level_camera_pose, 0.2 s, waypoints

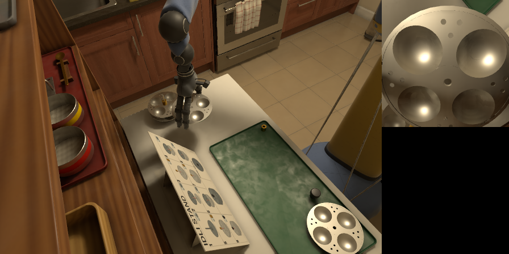R -82 742 678, 0 100 1, -36 1 -93, 152, tips 0 -91 173, 15 96 174, -15 95 174. Camera 912, -9 79 61, 99 11 0
R479685420500600501464501407152t500500500i500500500m500500500

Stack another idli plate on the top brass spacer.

R470685430500600502461502408148t500510504i500493503m500492503
